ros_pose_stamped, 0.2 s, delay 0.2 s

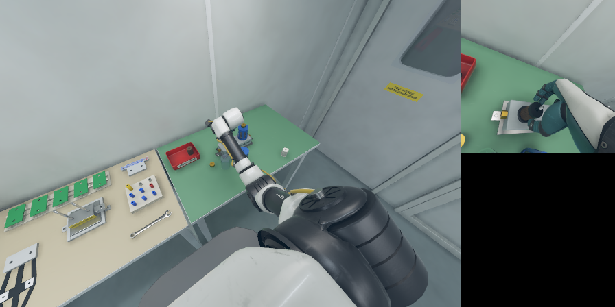R 570 -370 118, 0 1 -100, 91 -42 0, 38, tips 15 20 125, 23 74 125, 6 74 125, -10 40 66, -22 39 59. Base. Head -34 50. Camera 55 -48 701, 53 -36 -77, -56 -83 0
pose: {position: {x: 0.5702, y: -0.3700, z: 0.1176}, orientation: {x: -0.843, y: -0.538, z: -0.002, w: 0.004}}
gripper: {position: 0.0384}
thumb: {thumb_x: 0.0147, thumb_y: 0.0204, thumb_z: 0.1247}
index: {index_x: 0.0232, index_y: 0.0737, index_z: 0.1254}
middle: {middle_x: 0.0061, middle_y: 0.0738, middle_z: 0.1255}
ring: {ring_x: -0.0097, ring_y: 0.0404, ring_z: 0.0656}
little: {little_x: -0.0217, little_y: 0.0393, little_z: 0.0592}
base: {forward: 0.0000, left: 0.0000, turn_left: 0.000}
head: {pan: -0.597, tilt: 0.874}

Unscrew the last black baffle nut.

pose: {position: {x: 0.5719, y: -0.3701, z: 0.1176}, orientation: {x: -0.995, y: -0.098, z: 0.000, w: 0.000}}
gripper: {position: 0.0360}
thumb: {thumb_x: 0.0147, thumb_y: 0.0235, thumb_z: 0.1247}
index: {index_x: 0.0232, index_y: 0.0712, index_z: 0.1253}
middle: {middle_x: 0.0061, middle_y: 0.0713, middle_z: 0.1254}
ring: {ring_x: -0.0097, ring_y: 0.0404, ring_z: 0.0653}
little: {little_x: -0.0215, little_y: 0.0393, little_z: 0.0593}
base: {forward: 0.0000, left: 0.0001, turn_left: 0.000}
